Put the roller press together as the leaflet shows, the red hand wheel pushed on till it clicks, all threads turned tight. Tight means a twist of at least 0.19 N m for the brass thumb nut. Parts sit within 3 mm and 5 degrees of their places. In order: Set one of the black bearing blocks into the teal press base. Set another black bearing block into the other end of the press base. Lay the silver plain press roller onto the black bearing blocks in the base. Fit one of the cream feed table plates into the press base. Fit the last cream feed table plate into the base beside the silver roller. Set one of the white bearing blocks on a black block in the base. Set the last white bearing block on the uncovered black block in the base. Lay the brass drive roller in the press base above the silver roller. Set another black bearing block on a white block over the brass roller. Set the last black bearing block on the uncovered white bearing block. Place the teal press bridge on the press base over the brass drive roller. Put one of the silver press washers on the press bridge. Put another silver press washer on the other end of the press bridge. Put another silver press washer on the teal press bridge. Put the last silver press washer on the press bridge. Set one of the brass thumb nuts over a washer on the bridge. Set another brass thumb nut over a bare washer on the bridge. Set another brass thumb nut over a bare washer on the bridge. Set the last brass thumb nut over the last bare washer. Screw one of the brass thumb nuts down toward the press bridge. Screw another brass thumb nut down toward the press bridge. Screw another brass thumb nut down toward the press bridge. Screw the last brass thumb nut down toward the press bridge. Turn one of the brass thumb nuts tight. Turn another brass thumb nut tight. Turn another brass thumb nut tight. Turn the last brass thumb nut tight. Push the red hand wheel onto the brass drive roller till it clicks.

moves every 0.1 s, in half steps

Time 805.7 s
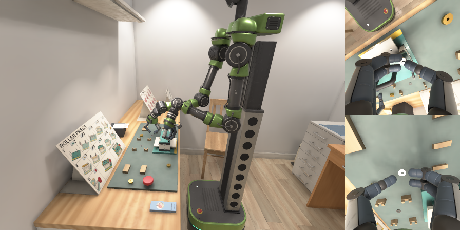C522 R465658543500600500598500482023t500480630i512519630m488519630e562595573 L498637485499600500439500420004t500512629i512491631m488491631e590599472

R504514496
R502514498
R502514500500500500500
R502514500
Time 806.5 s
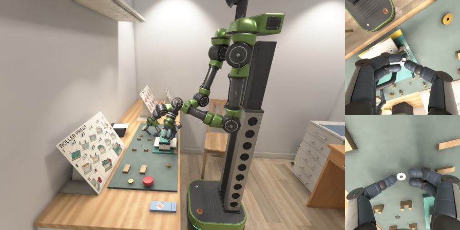C522 R466663542500600500598500482022t500480629i512519630m488519630e561594573 L498637485499600500439500421004t500512629i512491631m488491631e590599472

R504514502
R504498500
hold
hold
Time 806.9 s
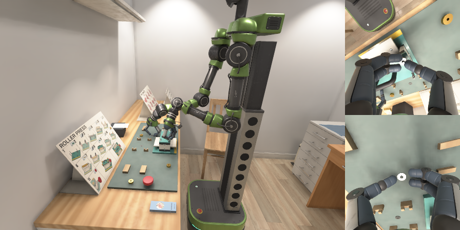C522 R466663542500600500598500482022t500480629i512519630m488519630e561594573 L498637485499600500439500421004t500512629i512491631m488491631e590599472

Rt500499501
hold
hold
R502502502 L502506500
R502504502t500504500i500496500m500496500 L502512500
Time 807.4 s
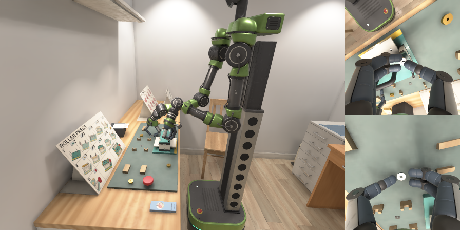C522 R466663542500600500598500482023t500480630i512519630m488519630e561594573 L498637485499600500439500420004t500512629i512491631m488491631e590599472

Rt500505500i500495500m500495500 L502518500
R504506502t500505500 L502518502t500497498i500502499m500502500
R506506502500500500500t500505500i500495500m500495500 Lt500499499i500501500m500501500
Rt500505500i500495500m500495500 Lt500501500i500499500m500499500
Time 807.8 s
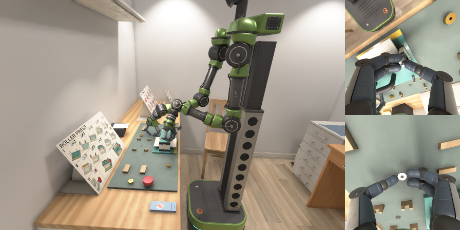C522 R465663542500600500598500482014t500484629i512514630m488514630e561594573 L498640485499600500439500420004t500512629i512491631m488491632e590599472

Rt500505500 Lt500502500i500498500m500498499
Rt500505500i500495500m500495500 L502496500t500504501i500496500m500496500
Rt500505500i500495500m500495500 L502478498t500505500i500495500m500495500
R506500500t500505500i500495500m500495500 L498460488500502500500i500494500m500494500
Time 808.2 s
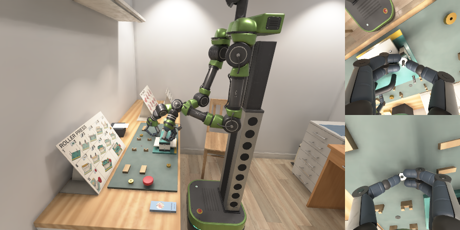C522 R465663542499600500598501482005t500488629i512509631m488510631e561594573 L498640485499600500439500421010t500515629i512488631m488488631e590599472

R510480498t500501500i500499500m500499500 L485460458500508500500t500502500
R518456491t500502498i500499498m500498498 L472474423500516500500i500497499
R533426479500498500500t500504497i500498498 L461498395500520500500
R553406462m500498498 L459516387500522500500
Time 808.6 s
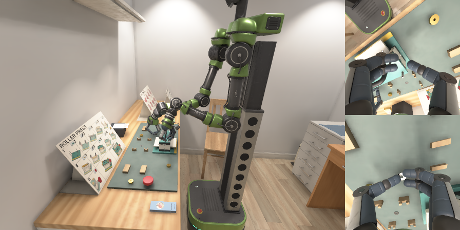C522 R468658541500600500598500482004t500488630i512509630m488509631e563595573 L495635476500600501434500425017t500518629i512484631m488484631e589599473

R569396452i500497499m500497499 L465524401500520502500
R578396446500498500500 L474522421500516502500
R584402441500496500500 L485514450m500501500
R592412437
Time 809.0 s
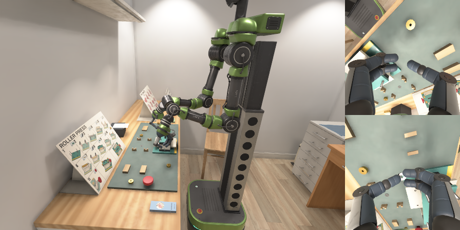C522 R478642533499600500599501484004t500488629i512509631m488509631e570597574 L490639462500600501428501431017t500518629i512484630m488484631e587599474

R600430433500496498500
R606452429500496498500
R598476433
R582494444500496498500
